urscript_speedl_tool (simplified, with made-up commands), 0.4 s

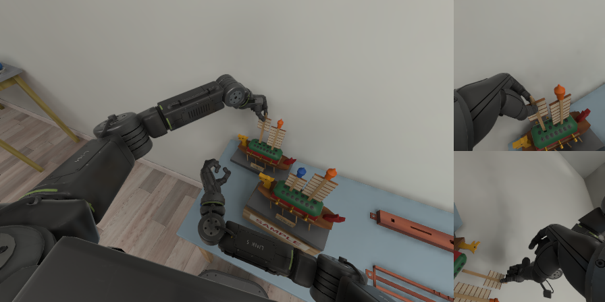R -14 492 329, 58 7 81, -78 -22 58, 10, tips 15 23 91, 15 56 92, 5 36 62, -9 34 55, -18 33 50. L 134 456 507, 41 90 -15, -48 7 -87, 0, tips 13 -31 104, 14 -47 106, 5 -38 53, -8 -36 47, -18 -35 43. Base. Head 15 52. Camera 714, 0 79 61, 100 0 0

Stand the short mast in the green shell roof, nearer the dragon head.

right: speedl(in_tool([0.000, 0.000, 0.000, 0.00, 0.00, 0.00]), a=5)
right: rq_move(222)
right: set_thumb([0.000, 0.000, 0.000])
right: set_index([0.000, 0.000, 0.000])
right: set_middle([0.000, 0.000, 0.000])
right: set_ring([0.000, 0.000, 0.000])
right: set_little([0.000, 0.000, 0.000])
left: speedl(in_tool([-0.009, 0.002, 0.023, 0.01, 0.00, -0.01]), a=5)
left: rq_move(255)
left: set_thumb([0.000, 0.000, 0.000])
left: set_index([0.000, 0.000, 0.000])
left: set_middle([0.000, 0.000, 0.000])
left: set_ring([0.000, 0.000, 0.000])
left: set_little([0.000, 0.000, 0.000])
set_base([0.000, 0.000, 0.000])
set_head([0.00, 0.00])
